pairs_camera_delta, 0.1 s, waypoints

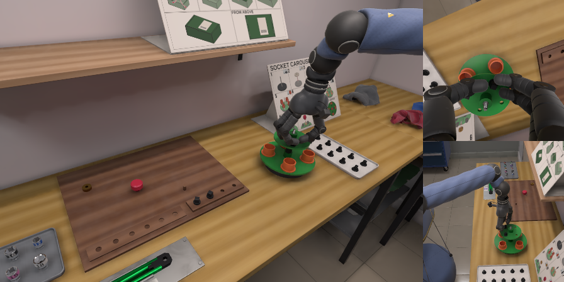R 265 3 824, -12 82 56, -98 0 -21, 15, tips 0 -21 159, 15 10 157, -15 21 161. Base. Camera 574, 6 -83 -55

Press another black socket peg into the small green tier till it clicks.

position x=-46 y=+1 z=-28 rotation rx=-0.5 ry=+5.7 rz=+3.3 grip=+8 thumb thumb_x=+0 thumb_y=-1 thumb_z=+0 index index_x=+0 index_y=+10 index_z=+2 middle middle_x=+0 middle_y=+1 middle_z=-1 | base forward=+0 left=+0 turn_left=+0.0
